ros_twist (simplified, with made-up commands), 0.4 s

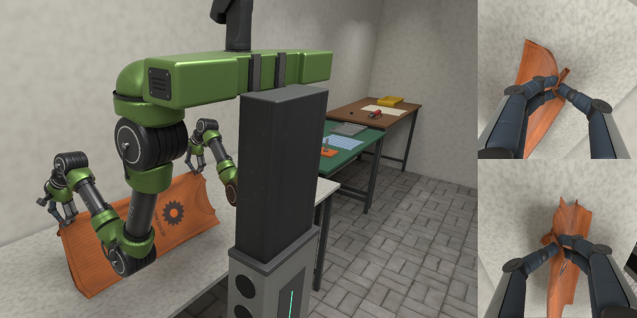R 569 -353 1032, 0 0 -100, -99 -14 0, 0, tips 0 -6 140, 12 9 144, -12 9 144. L 559 249 1033, 0 0 -100, 94 35 0, 0, tips 0 7 141, 12 -7 143, -12 -6 143. Base. Camera -518 651 1670, 59 -72 -36, -76 -65 3

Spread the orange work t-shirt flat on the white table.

right_twist: {linear: {x: -0.098, y: -0.002, z: 0.055}, angular: {x: 0.01, y: 0.03, z: 0.05}}
right_gripper: {position: 0.000}
right_thumb: {thumb_x: 0.000, thumb_y: 0.000, thumb_z: 0.000}
right_index: {index_x: 0.000, index_y: 0.000, index_z: 0.000}
right_middle: {middle_x: 0.000, middle_y: 0.000, middle_z: 0.000}
left_twist: {linear: {x: -0.099, y: -0.003, z: 0.055}, angular: {x: 0.01, y: 0.03, z: 0.05}}
left_gripper: {position: 0.000}
left_thumb: {thumb_x: 0.000, thumb_y: 0.000, thumb_z: 0.000}
left_index: {index_x: 0.000, index_y: 0.000, index_z: 0.000}
left_middle: {middle_x: 0.000, middle_y: 0.000, middle_z: 0.000}
cmd_vel: {linear: {x: 0.000, y: 0.000}, angular: {z: 0.000}}
